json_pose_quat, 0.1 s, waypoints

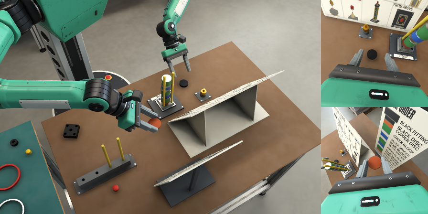R 744 -214 310, 53 47 -71, 67 -74 0, 40. L 565 180 71, 67 -24 -70, -34 -94 0, 67. Camera 1061 -548 1080, -36 42 -83, 76 65 0
{"right": {"position": [0.744, -0.214, 0.310], "rotation": [0.135, -0.862, -0.332, -0.359], "gripper": 0.040}, "left": {"position": [0.565, 0.180, 0.071], "rotation": [0.067, 0.909, -0.158, 0.379], "gripper": 0.067}}

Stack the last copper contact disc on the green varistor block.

{"right": {"position": [0.710, -0.157, 0.310], "rotation": [0.108, -0.889, -0.255, -0.365], "gripper": 0.023}, "left": {"position": [0.565, 0.180, 0.061], "rotation": [0.067, 0.909, -0.153, 0.381], "gripper": 0.063}}
